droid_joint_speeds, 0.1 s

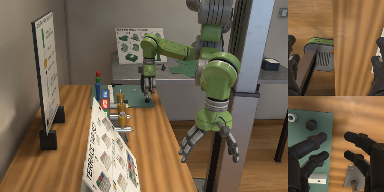R joints -26 -50 69 88 129 136 47, 316 -78 100, 0 1 -100, -31 95 1, 27, tips 19 -21 147, 18 21 147, -18 22 147, -18 -21 147. L joints 85 -19 79 56 113 156 -145, 114 596 188, 0 0 -100, 99 13 0, 126, tips 18 74 147, 18 -74 147, -18 -74 147, -18 74 147. Torso joints 766. Base. Camera 278 1280 648, 4 -92 -39, -100 -6 4

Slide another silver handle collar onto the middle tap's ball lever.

[0.88, -0.36, -0.21, 0.43, 0.16, -0.28, -1.01, 0.79, 0.000, 0.000, 0.000, 0.000, 0.000, 0.000, 0.000, 0.000, 0.000, 0.000, 0.000, 0.000, 0.00, -0.05, 0.29, -0.19, -0.14, 0.15, -0.13, 0.00, 0.000, 0.000, 0.000, 0.000, 0.000, 0.000, 0.000, 0.000, 0.000, 0.000, 0.000, 0.000, -0.058, 0.000, 0.000, 0.00]
